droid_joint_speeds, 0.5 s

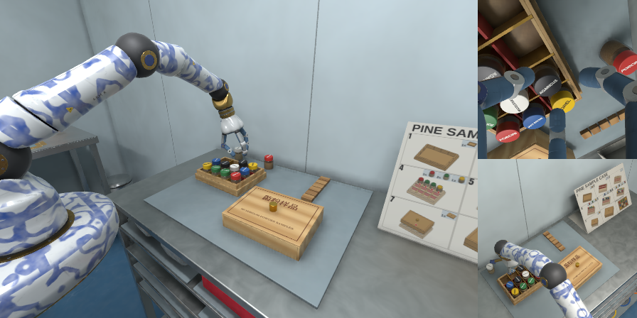R joints 6 56 17 61 -33 58 77, 705 -26 958, 17 -23 -96, 52 -81 28, 50, tips 0 -33 147, 28 16 147, -28 16 147. Torso joints 591. Base. Camera 73 -574 1282, 69 61 -39, 65 -76 -5

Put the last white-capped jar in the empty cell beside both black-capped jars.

[-0.01, 0.15, 0.17, -0.27, -0.04, -0.01, -0.66, 0.65, 0.000, 0.000, 0.000, 0.000, 0.000, 0.000, 0.000, 0.000, 0.000, 0.000, 0.000, 0.000, 0.000]
